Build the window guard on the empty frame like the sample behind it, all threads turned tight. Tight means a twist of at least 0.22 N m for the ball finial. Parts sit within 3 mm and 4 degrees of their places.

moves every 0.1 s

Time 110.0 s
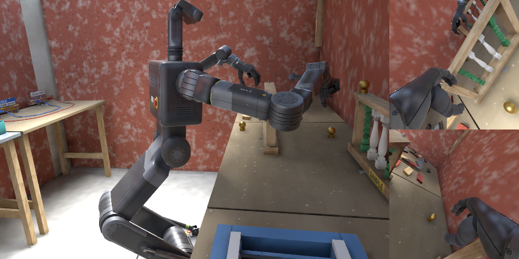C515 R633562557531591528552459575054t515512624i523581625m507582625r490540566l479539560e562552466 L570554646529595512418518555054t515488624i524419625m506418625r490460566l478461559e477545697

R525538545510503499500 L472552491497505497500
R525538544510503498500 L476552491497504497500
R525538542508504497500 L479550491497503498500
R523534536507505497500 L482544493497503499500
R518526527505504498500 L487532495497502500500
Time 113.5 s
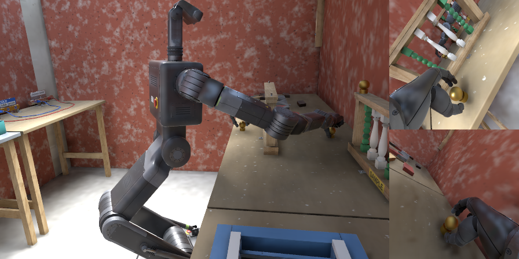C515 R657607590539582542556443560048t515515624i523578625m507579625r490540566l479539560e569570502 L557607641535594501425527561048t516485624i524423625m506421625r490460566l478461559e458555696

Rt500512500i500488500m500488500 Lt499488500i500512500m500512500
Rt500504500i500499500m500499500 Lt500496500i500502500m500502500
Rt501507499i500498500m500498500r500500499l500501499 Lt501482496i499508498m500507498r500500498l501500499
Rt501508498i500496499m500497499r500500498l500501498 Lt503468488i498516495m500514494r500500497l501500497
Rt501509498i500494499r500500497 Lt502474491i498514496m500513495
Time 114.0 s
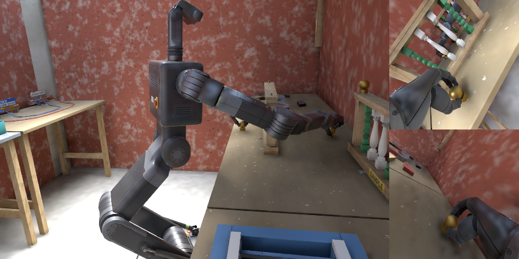C515 R657607590539582542556443560032t515524624i524572625m507571625r490540564l478540558e569570502 L557607641535594501425527561028t515473623i524430625m506430624r490460563l479460557e458555696

Rt501509498i499493499m499495499l501500498 Li498514496r500500497l501500497
R499492499t501511498 L499492499i498515496r500500497
R499481499t501512498i499493499m500495499r500501499 L499481499t502477493i498514497l500500498
R499472499501499499500t501514497i499492499m500495499r500501499l500500499 L500470501t502479494i498513497m499511497r500500497l500500498
R496471498501498499500t501515496i499491498m500494498r500501499 L499464502499499500500t502480494i498512497m499510497l500500498
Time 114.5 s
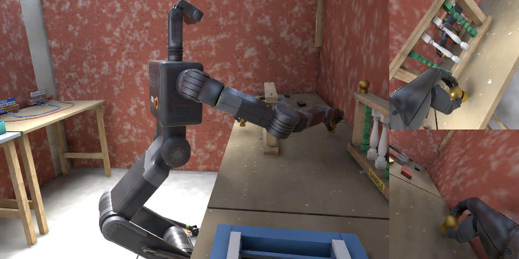C515 R657601590539582542555442560031t515525624i524571625m506569625r490541562l479540557e570568501 L557601641535594501425527561029t515474624i524431625m506430624r490460560l479460554e457552697

R490470494500495500500t501517496i499490498m500493498r500500498l500501499 L501461511498494501500r500499497l500499498
R481466489500490500500t502518496i499489498m500492498r500500498l500501498 L503461524496487501500l500499498
R471460484500486500500t502519495 L506462538494482502500t502480494i499511497
R462456480499483501500t502520494i499489497m500492497r500501498l500500498 L509464549492479503500t502481495m501509497r499499499l500499499
R458452479499482500500t502521494i498488497m500491497e495483463 L511464553491478504500t501482495i499510497m501508497
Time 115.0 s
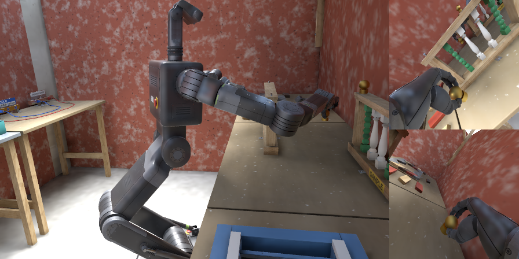C515 R643581584529582549542443571030t515525624i524570625m506569625r490542559l478540554e569562487 L561580658531595500411529536029t515474624i524431625m506430625r490459557l478459551e453544698

R459455479500483500500t502519494i498489497m500492497r500501498l500501498e494485467 L512466551490479505500m500508497r500499499
R464461481500485501500t502517496i499491498m500494498r499501498 L512469543492481504500t501482495i498509498r500498499
R472471486500488501500t502516496r499501498l500501498 L510476531494486503500t502481495
R482481491500492501500t502515496i499492498m500495498r500501498 L506484519497491502500t502479494i498511498m500509497
Lt502476492i498515496m500513496
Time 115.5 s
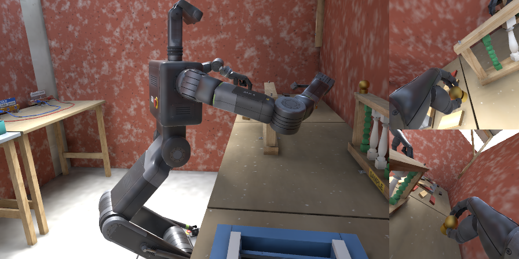C515 R629566578519583553527444578030t515525624i524570625m507569625r490543556l478542551e566557475 L566568675525597496404525509029t515474624i524431625m506430624r490457556l478459551e456542698

R497496498 L500497501t502476493
Rt502516496 Lt502477493i498514496m500512496
Rt502518495i498490498m499493498 Lt502478494i498513497
Rt502519495 L499499499t502481495i498511497m500509497 B500501499
Lt502483496i498510498 B501505492
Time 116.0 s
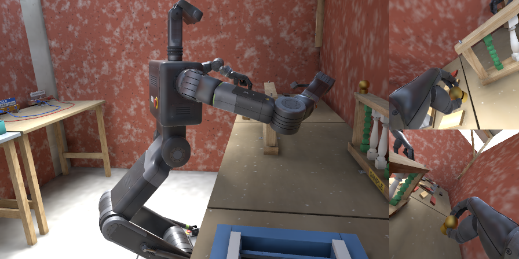C515 R629566578518583553527444578030t515525624i523570626m506569625r490543556l478542551e566556475 L567568675525597497404525509029t515475624i524432625m506431625r490457556l478459551e457542699

Rm500493498 Lt502484496i499509498m500508498 B504513480
Lt502485496i499508498m500507498 B507523464
Rt502518495 Lm500506498 B510533449
Lt501487497i499507498 B512541438
Rt502517496m500494498 Lt501486497 B514546430
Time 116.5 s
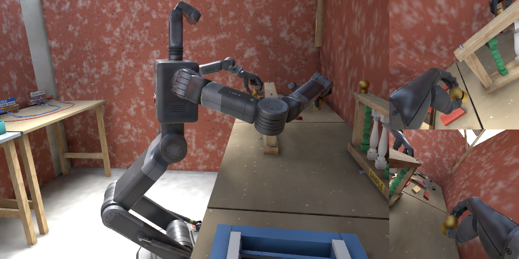C515 R629566568527583550539444573030t515525624i523570626m506569625r490543556l478542551e554556476 L584568674524597493406525524029t515475624i524432625m506431625r490457556l478459551e476542712

Lt501485496i499508498m500507498 B515548425
Lt501484496 B516549423
Lt501483496i498509498 B516548424
Rt502516496 B515545429
Ri499491497 B512540438
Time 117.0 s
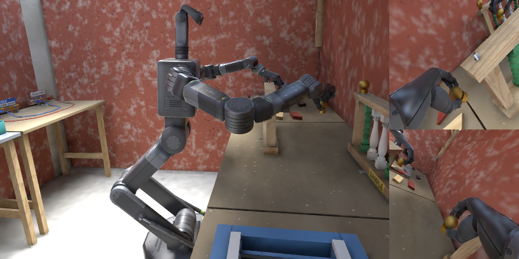C515 R627566552539583541557444560030t515525624i523570626m506569625r490543556l478542551e530556483 L611569667521597486416525548029t515475624i524431625m506431625r490457556l478459551e517542732

R499499498 B510533449
Ri499491498 Lt501485497i499509498 B507525461
Rt502519495i499490498m500493498 B505515475
Rt503521494i499488498m500492498
Lt501487497i499507498m500506498
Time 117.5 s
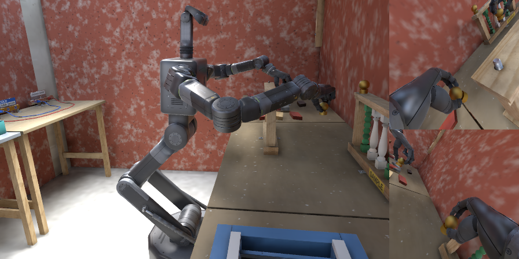C515 R626566546543583537562444554030t515525624i524570626m506569625r490543556l478542551e519556488 L621569662519597485421525556029t515476624i524432625m506431625r490457556l478459551e538542736

Rt502519495i498489497m500493498 Lt501489497i499506498m500505498
Rt502517496i498490497m500494498 Lt501490498
Rt502515496i498491497m500495498 Lt501489498
Ri499491498 Lt501485496i498507498m500506498
Rt502516496 Lt502481495i498509498m500507498
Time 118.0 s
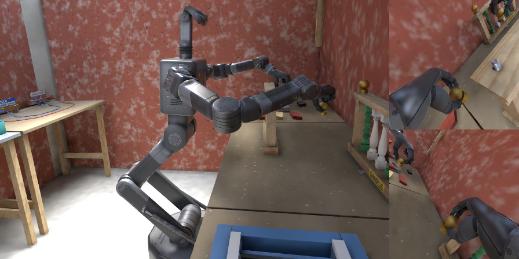C515 R626566546542583537562444554030t515524624i523570625m506569625r490543556l478542551e520556488 L621569662520597485421525556029t515476624i524432625m506431625r490457556l478459551e537542736

Rt502519495i499490498m500494498
Rt502520495m500493498 Lt502481495m500508498
Rt502519495 Lt502482495
Rt502518495 Lt501483496
R495496500500499500500t502517496m500494498 L500491497500497500500t501484496
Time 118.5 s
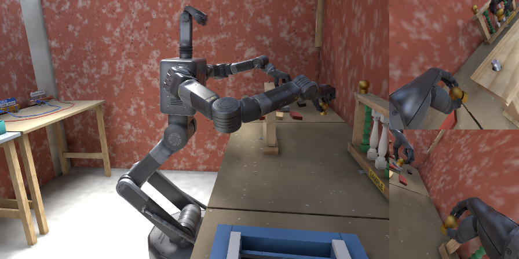C515 R625566546542583537562444554030t515525624i524570625m506569625r490543556l478542551e520556488 L621568661520597485421525556029t515475624i524432625m506431625r490457556l478459551e537542736

R490492500500498500500 L502480495500493501500
R484487500500495500500t502516496 L505465494500487500500t501485496i499508498m501507497
R480483499500493500500 L508454497500481499500
R475478500499490500500m500495498 L505452498501478498500t501486497m500506498
R471474499499488500500 L499456499501477498500t501484496
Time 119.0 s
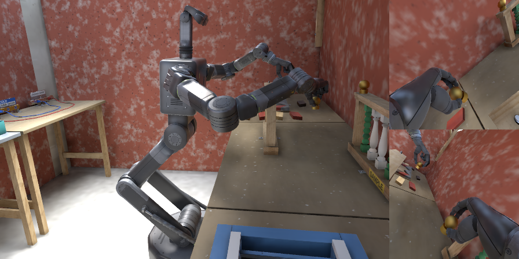C515 R616559546538583541556444562030t515525624i524570625m506569625r490543556l478542551e517555486 L624550660524597491409525532029t515476624i524432625m506431625r490457556l478459551e547543731

R469472498499486500500t501515497i499491498 L491465497502476498500
R467471498499485500500t501516496 L485472494504475498500
R467471497499485501500 L480481490505475499500
R467472496499485501500t502516496e497488495 L478486488505475500500e532486473
R467473497499485501500e497488496 L479491489504478501500e527481476
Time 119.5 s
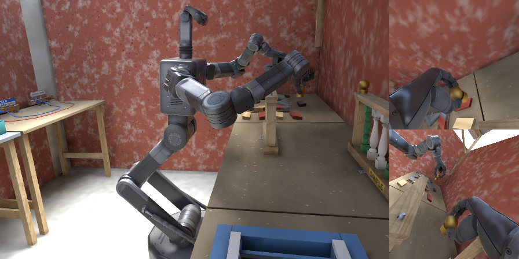C515 R600545546526584547538446575030t514525624i524570625m506569625r490543556l478542551e514550483 L616539657527596508404527492029t515475624i524432625m506431625r490457556l478459551e560538720

R466475497500484501500e498490496 L481494490504482501500e518474480
R465478499500484501500 L483497490504485501500e509460489
R464483500501484502500e500496499 L484498490504486501500e502445491
R467489502501486502500e496500498 L483498490503485501500e496435489
R472496503501489502500 L481499490503483502500e494431482
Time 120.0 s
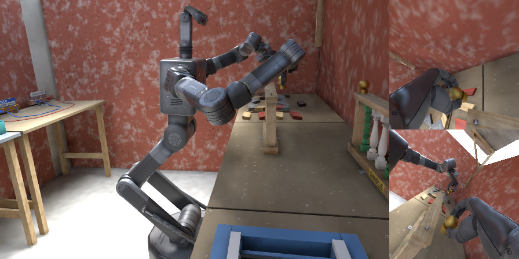C515 R582537547511584553519446582030t515525624i524570625m506569625r490543556l478542551e512547481 L607538653522595520409528468029t515475624i524432625m506431625r490457556l478459551e564516713

R479499503501492501500 L479499489503481502500e493431472
R483501503501493501500 L477499488504479502500e493433462
R487502503502495501500 L479499489504481501500e493446461
R490502503501497501500 L484499491503485501500e495463467
R493502503501498501500 L488500494502489501500e497478477
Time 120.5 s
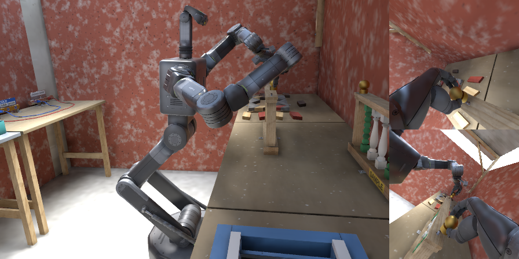C515 R575538548505583555512444582030t515525624i524570625m506569625r490543556l478542551e510549481 L597538648512594531423529443029t515475624i524432625m506431625r490457556l478459551e560487697

R495500503500498500500 L492499497501493501500e498487485
R496500503 L494500499500496501500e498491490
R496499502500499500500 L496499499500498500500e497492493
L497499500500499500500e497494495
R498500501
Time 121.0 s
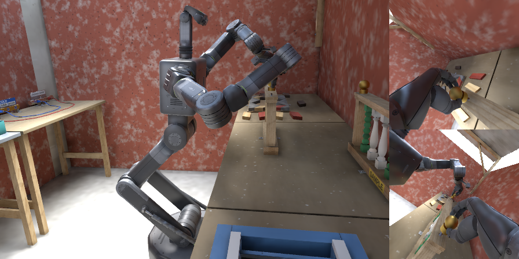C515 R574539549504583556511444582030t515525624i524570625m506569625r490543556l478542551e509549481 L595539647509594533426529439029t515475624i524432625m506431625r490457556l478459551e559482692

hold
hold
Lm500507498
L499499501
hold
R499498502 L499500502
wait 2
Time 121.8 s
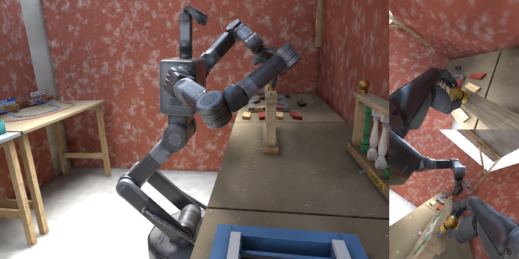C515 R574539549504583556511444582030t515525624i524570625m506569625r490543556l478542551e509549481 L595539647509594533426528439029t515475624i524432625m506431625r490457556l478459551e559482692

Rt503516496i498490497m501495499
hold
R498499501
R498500502 L499499501501500500500
R498502502499500499500t502518496 L499501500502499501500e499495494
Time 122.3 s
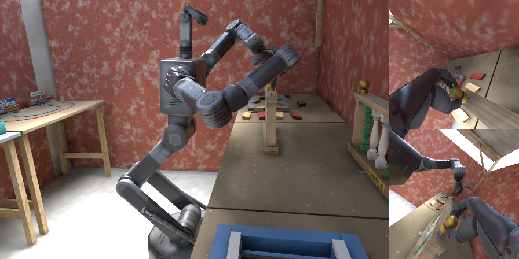C515 R574539549504583556511444582030t515524624i523570625m507569625r490543556l478542551e509549481 L595539647509594533426528439029t515475624i524432625m506431625r490457556l478459551e559482692

R499503502498500499500 L500502500e497492492
R499502501t502518495 L500501500501500500500e496492494
R499500501t502517496 Le497495497
Rt502516496
R499499501
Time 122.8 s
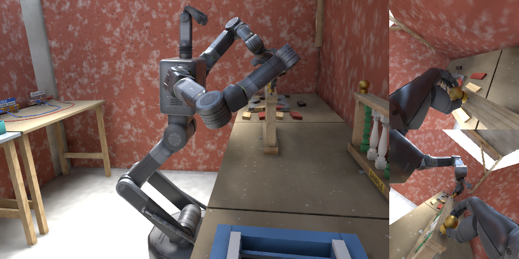C515 R574540550504584555510445583030t515525625i523570625m507569625r490543556l478542551e509549481 L595540647509593535426530440029t515475624i524432625m506431625r490457556l478459551e557479689

Rt501515496
Rm500496499
Ri499491498 L499500501
R499499501499500498500t502516496m500495499 L498501501e498497498
R500500501498500496500 L498501501e496494496
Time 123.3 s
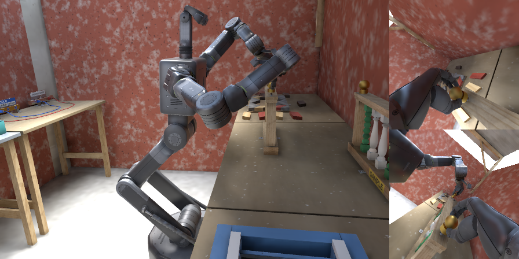C515 R574540550505584554510446584030t515525624i524570625m507569625r490543556l478542551e509549481 L595541647509593535426529440029t515475624i524432625m506431625r490457556l478459551e557479689

R500501501t502517496i498490498 L498501501e495493495
R499501501499500498500 L499501501e496495496
R499502501t502515496 L499502501e498497497
R499502501 L499502501
R499502501t502514497i499491498 L499503501
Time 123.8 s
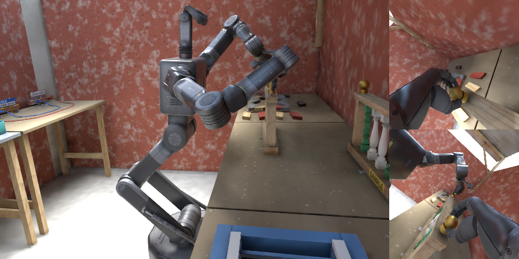C515 R574542550508585553508447584030t516525624i523570625m507569625r490543556l478542551e508550480 L595542647509593535426529440029t515475624i524432625m506431625r490457556l478459551e556477688

R499502501t501514497m500496499
L499501501
Rt501513497
hold
hold
R499500501t500509498i499494499m500497499 L499500501t501486497
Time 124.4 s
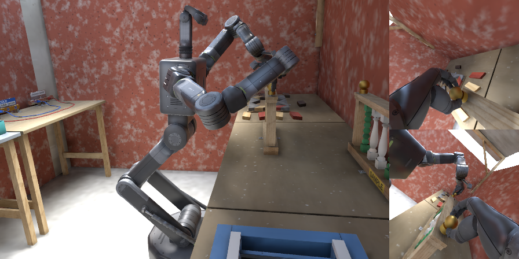C515 R574543550508585553508447584031t516524624i523570625m507569626r490543556l478542551e508550480 L595543647509593535426529440029t515475624i524432625m506431625r490457556l478459551e556477687

Rt500503500i500498500m500499500 L499501501t501488497i499507498m501506498
R499500501t500501500i500499500 L499502501t501489498i499506499
R499500501 L499501501500501500500t501490498m500505498
R499500501500502500500i500499500 L498501501500509500500
R499500501500504500500 L498500501500518500500t501491498
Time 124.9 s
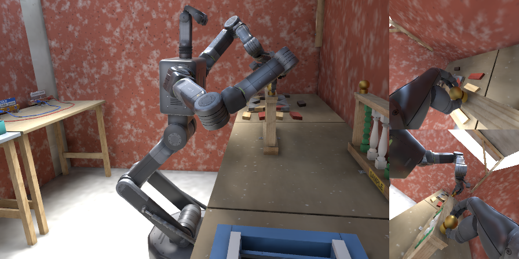C515 R574543550508585553510447584032t516523625i524571626m507569626r490543556l478542551e508550480 L595543647512593534422530446030t515475624i524431625m506430625r490457556l478459551e556478689

R498500502499506500500m500499500 L497500502500530500500
R498499502499508500500 L496500502500540500500
R498499502500509500500 L495500503499546500500t501489498e477538570
R498499502500510500500t501503499i499498499 L496500503499548500500t501488497i499507498m500506498e476561577
R498499501500512500500 L497500504500549501500
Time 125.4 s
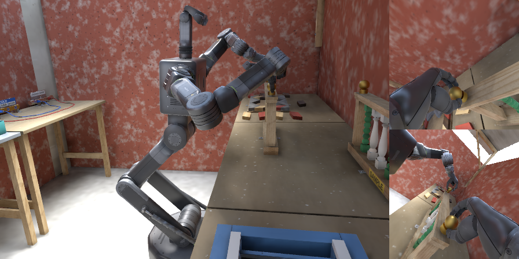C515 R574543550516585550523447582032t514523625i523570625m507569626r490543556l478542551e502549478 L595543647531593518405529511029t516475624i524432625m506431625r490457556l478459551e548492716

R498499501500514500500t502504499 L497500505500549500500
R497499501500514500500t501504500i500499500m499497499r500497510l501497509 L497500504500546500500t500487497m501507498
R497499501500514500500t501509499i500496500m499495498r500497509l501498507 L498500504500544500500t500484496i498510498m501508498
R498499501500514500500t502516497i500493499m499492497r500499504l501499503 L499500504499542500500t499484496m500509497
R498499500500514500500t503518495i499493498m500492497r500500497l501501498 L499500504499540500500t500484496
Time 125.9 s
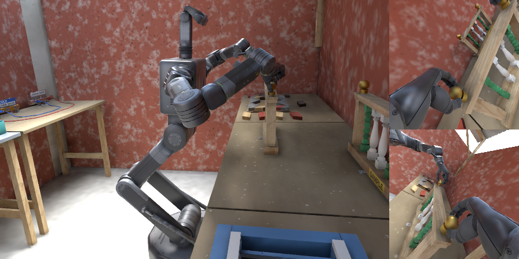C515 R574543550527585545540447575030t514524625i524569625m506568625r490540564l479539558e492546475 L594543648535593495435529570029t516474624i524431625m506430625r490457556l478459551e531521739

R498499501500513500500t502509498i499497499m500496499r500500497 L500500504499539500500t500485496
R498499501500513500500t502506498i499498499m500497499r500500497l500500498 L501500504499538501500t500487497i499510498m500508498
R498499501500512500500t502505499l500500498 L501500504499537501500t499488497i499509498
R498499501500512500500t503508499r500501498 L501500504500540501500t499489498m501507498
R498499501500513500500t503512498i500495499m500494498r500501498l500501498 L502500503500544500500t499490498i499508498
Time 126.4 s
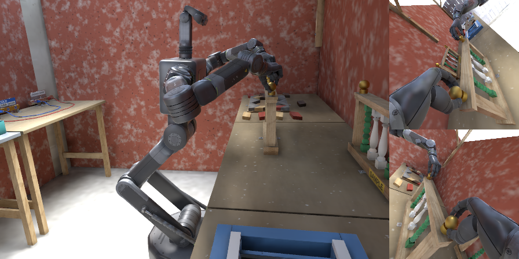C515 R573543550536585538556447564031t513524624i523570625m506568625r490541560l479540554e485542473 L594543649524593473493529595029t516474624i524431626m506430625r490457556l478459551e532524739

R498498501500513500500t504518496i499492498m500491497 L503499503500548500500t499492498i499507498m501506498
R498498502500512500500t503516496m500492497r499501498l500501498 L503499502500550501500t499493498
R499498502500510500500t503514497i499493499m500492498 L503500502500549501500t499494499i499506499m500505499
R498498502500508500500t503513497i499494499m500493498r500501498l500501499 L503499501500546501500t499492499m500506499
R498498501500507500500t504512497i499495499m500494498 L502499501500540501500t500488497i498508498m500507498
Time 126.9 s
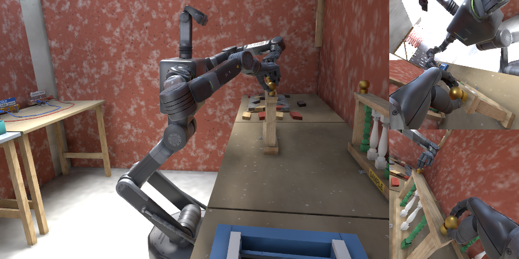C515 R573543550543585530568447551030t513524624i524569625m506568625r490542557l478542551e482540473 L595543649494593464570529565030t515475624i524431626m507430625r490457556l478459551e554517724

R499498501500506500500t504510498i499496499m500495498r500501499 L502500500500531501500t500489498e533492468
R499498501500504500500t504509499i499497500m500496499 L501499500500520500500t499492498i499506498m500505498
Rt503508498m500497499 L500499501t499494499i499505499
hold
Rt502507499i500497499r500500501 Lt499492498i499506499
Ri500498499m500498499l501499501 Lt499491498
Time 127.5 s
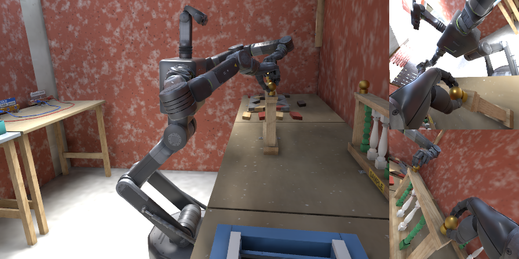C515 R573543550544585528570447548031t514523624i524569625m506568625r490543557l479541552e482539473 L595543649486593467583529547030t515475624i524431626m506430625r490457556l478459551e562515715

Rt502506499 Lt500494499i499505499m500504499
Rt501502499i500499500m500499500l500501500 Lt500498500i500502500m500502500
Rt500500499i500500501m500501500r500500499l500501499 Lt500501500i500499500m500499500
Rt500499500i500501500 Lt500501500i500499500m500499500
Rt500498500i499502500m500502500 Lt500502500i500498500m500498500
Rt500498500i499503500m500503500 Lt500503500i500498500m500498500
Rt501495500i500506500m500507500r500500501l500499501 Lt500506500i499494500m500495500r500501501l500501501
Rt501495500i500506500m500507500r500500503 Lt500506500m500494500r500501502l500501504
Rt501497500i501504500r500499503l501498505 Li500496500m500497500r500502506l500501503
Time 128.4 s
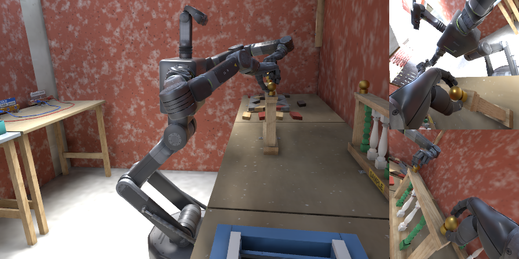C515 R573543550544585528570447548042t514518624i523575626m506574625r490542557l478541552e482539473 L595543649486593467583529547041t515481624i524425626m506424625r490457556l478459552e562514715

Rr500498507l500499503 Lr500501504l501501506
Rl501498504 L499499500500499500500r500503504
R499500500500495500500r500499505l501498503 L498499500500490500500r500502503l501501504
R500500500499489500500 L497499500501479498500r500501503
R501499499498482501500l500500502 L495499500504465495500
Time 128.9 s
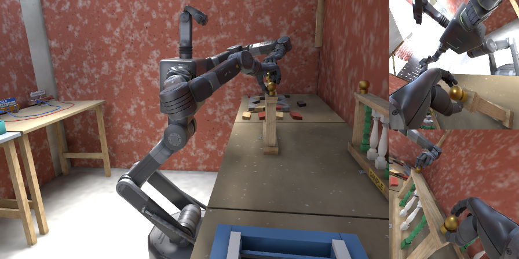C515 R573543550543585530568448551047t515516624i524577626m506577626r490540565l479538557e482539473 L595544649489593466579529554046t515484624i524423626m506422625r490461563l479461559e559515719

R501498500496478502500e518504503 L495498499508456493500r500500502e454503536
R502498500493474502500 L495498498512450491500r500499502e453499532
R502498501491471502500l500501501 L495498496515451491500
R502498501489470502500 L497498493518452493500
R502498501486470501500 L500498492519453496500
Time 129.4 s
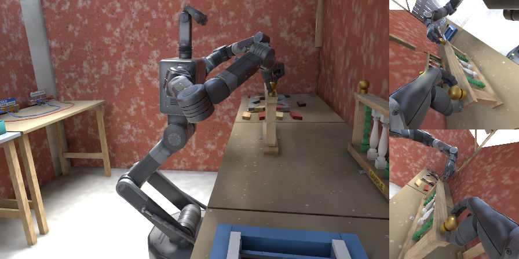C515 R573543550525590535541457580047t515516624i524577626m506577625r490540566l479539559e498543476 L594544649522597490519506598046t515484624i524423626m506423625r490460566l479461559e541514732

R502498501484471499500 L502498493520453500500
R501499502483471497500 L503499494520451504500e517452470
R500499503482470495500 L504499495519448506500e520445459
R499499503481469493500 L505499497516445508500e521449453
R498499502481470491500 L505499499510444508500e523469457
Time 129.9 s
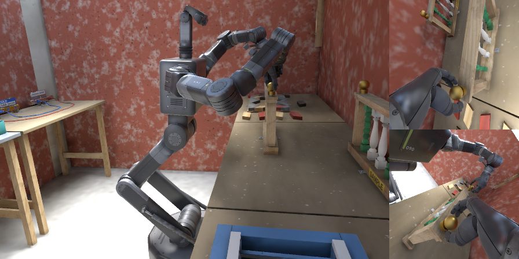C515 R574543551514598515487487598047t515516624i524577626m506577625r490540566l479539560e520539485 L595544648500591542434469568046t515484624i524423626m506423625r490460566l479461559e548492716

R497498503483469488500 L504499500505442506500
R496500503485469487500e519487515 L503500502501442503500
R496499502487469486500e512484510 L502499504500442501500
R495499501489468485500e504478504 L501498505500441499500
R496500500492467485500e497474499 L500499504501442500500
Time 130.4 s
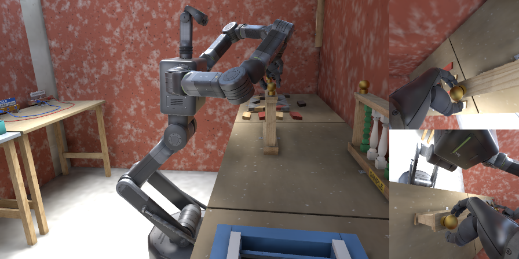C515 R573543551532595502438520575047t515516624i524577626m506577625r490540566l479539560e529532491 L596543648458588521410462478046t515484624i524423626m506423625r490460566l479461559e554484701

R497500499494467487500e496478498 L500498504500442500500
R498500498497468489500e495481498 L499500504500442500500
R499500498498471492500e497488499 L499500505500444500500
R499498498500476495500e498489500 L498498504500449500500
R498501499500481498500e499492501 L497500504500458500500e503506504
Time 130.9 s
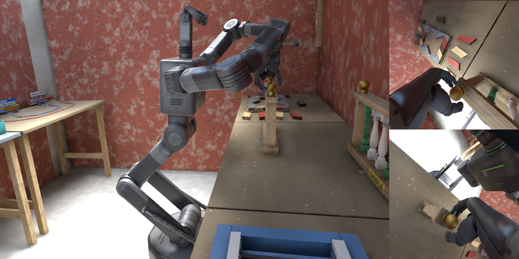C515 R573543551544589514414537537047t515516624i524577626m506577625r490540566l479539560e527523490 L596543649457588480461462416046t515484624i524423626m506423625r490460566l479461559e555481696

R499498499500487499500 L497498503501470500500e504508507
R499498500500492500500e499492501 L498499502500481500500
R499500500500496500500 L499500501500491500500
hold
R499500500500500500500
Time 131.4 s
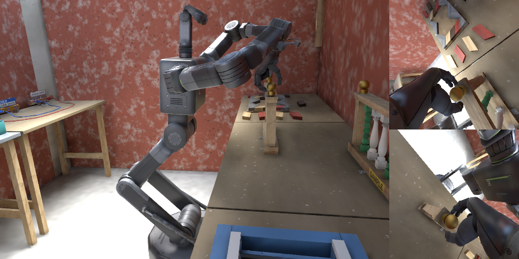C515 R573543551542588522410538521047t515516624i524577626m506577625r490540566l479539560e526520490 L596543649468588465497462407046t515484624i524423626m506423625r490460566l479461559e556483698

hold
hold
R499499500
hold
R499499499
hold
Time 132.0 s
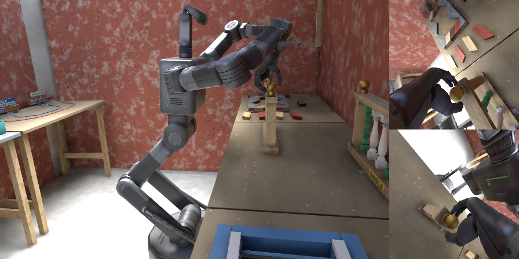C515 R573543551542588522410537521047t515516624i524577626m506577625r490540566l479539560e526520490 L596543649468588465496462407046t515484624i524423626m506423625r490460566l479461559e556483698

R499499499
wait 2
Rt500502501i500497500m500497500 Lt500498500i500504500m500503500
Rt500505501i500494500m500495500 Lt500495500i500506500m500505500
Rt500505500i500494500m500495500 Li500506500m500505500
Rt500506500i500494500m500495500 Lt500495500i500505500m500505500
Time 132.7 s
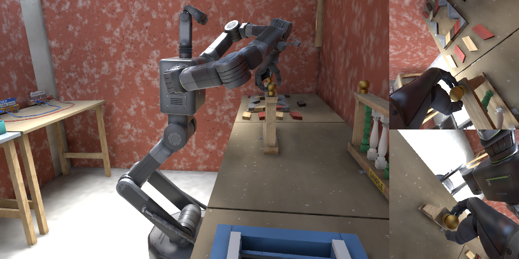C515 R573543550542588522410537521038t515520625i524572626m506573625r490540566l479539560e526520490 L596543649468588465496462407037t515480625i524428626m506427625r490460566l479461559e556483698

Rt500501500i500498500m500499500 Lt500496500m500505500
Rt501510498i499494499m500496499r500500499l500500499 Lt500496499i500503499m500502499
Rt502520495i498489497m500492497r500500497l500500497 L499499500t501485497i499508498m500506498r500500498l500500498
Rt501515496i499491498m500494498l501500497 Lt502474492i498513496m499511495r500500497
R499499500500501500500t501515497i499489498m500492498r500500497 L499499500500501500500t502473492r500500497l501500497
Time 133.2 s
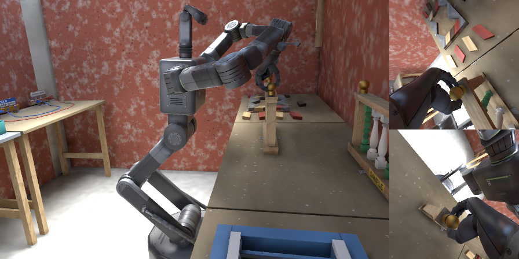C515 R573543550542588522410537521030t515525624i524571626m506570625r490540563l479539557e526520490 L596543649468588465496462407030t515477624i524432625m506431625r490460564l479461558e556483698

R498499501500510500500t501514497m500493498r500500497l501501498 L499499500500509500500i498514496m500512496r500500497
R498499502500522500500t501513497i499490498l500500498 L500499500500519500500t502477494i499513497m500511497r500500497l501499497
R498499503500536500500t502511497i499492498m499495498r500500497l500500498 L500499499500531500500t501479494i499511497m500510497r500500497
R498499504500547500500t502509498i499494498m499496499l500500498 L500499498500541499500t501482496i499509498m500507498r500500497l500500498
R499498505500555500500t502507499i499495499m500497500r500501497l500501498e485489491 L500499497500549499500t500487497i498506499m500505499r500500497l500500498e500503501
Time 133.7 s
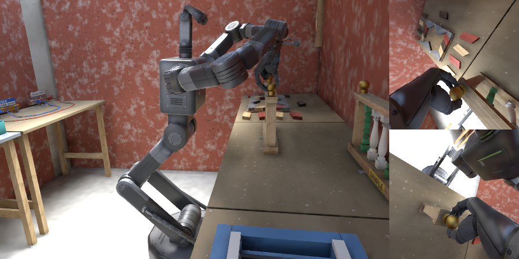C515 R573543550547588501428537559030t514524624i524570625m506569625r491540559l479540554e522519488 L596543648457588481460462416029t516477624i524433625m506432625r490460560l479460554e557484698

R500498505500559500500t503508499i499494499l500501498e487486494 L499499496500553500500t500490498i499505499m500504499l500500498
R500498505500561500500t503509498m500497499l500501498e490482498 L498499496500555500500t499492498i499504499m500503499r500499498l500499498
R501499505500561500500r499501499 L498499496500556499500t499495499i499504499m501502499
R502499505500561499500t502508499l500501499 L497499497500556499500t498495499r499498500l500499500
R503499504500562499500t501506499i499494499m500498499r499501499 L496499497500557500500t498492499i499505499m500504499r499498500e494511519
